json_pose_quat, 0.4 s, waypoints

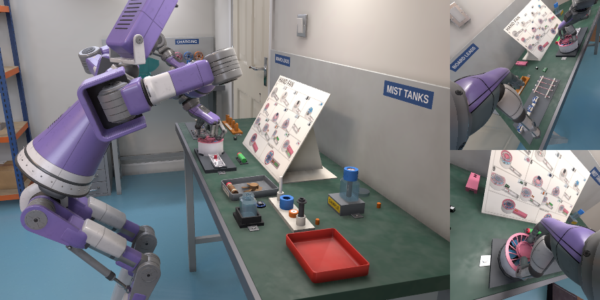R 389 15 55, 2 4 -100, 85 -52 0, 22, tips 16 22 105, 17 72 105, 6 45 62, -10 43 56. L 337 401 187, 0 0 -100, -82 57 0, 96, tips 15 12 123, 21 -106 124, 4 -106 125, -13 -107 122. Base. Camera 116 -1382 480, 22 93 -31, 97 -23 -1
{"right": {"position": [0.389, 0.015, 0.055], "rotation": [0.013, -0.872, -0.489, -0.020], "gripper": 0.022, "thumb": [0.016, 0.022, 0.105], "index": [0.017, 0.072, 0.105], "middle": [0.006, 0.045, 0.062], "ring": [-0.010, 0.043, 0.056]}, "left": {"position": [0.337, 0.401, 0.187], "rotation": [0.001, -0.464, 0.886, -0.002], "gripper": 0.096, "thumb": [0.015, 0.012, 0.123], "index": [0.021, -0.106, 0.124], "middle": [0.004, -0.106, 0.125], "ring": [-0.013, -0.107, 0.122]}, "base": [0.000, 0.000, 0.000]}

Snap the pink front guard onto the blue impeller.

{"right": {"position": [0.390, 0.015, 0.055], "rotation": [0.011, -0.872, -0.489, -0.016], "gripper": 0.025, "thumb": [0.015, 0.019, 0.105], "index": [0.017, 0.074, 0.105], "ring": [-0.010, 0.042, 0.056]}, "left": {"position": [0.339, 0.401, 0.187], "rotation": [0.000, -0.464, 0.886, -0.001]}}
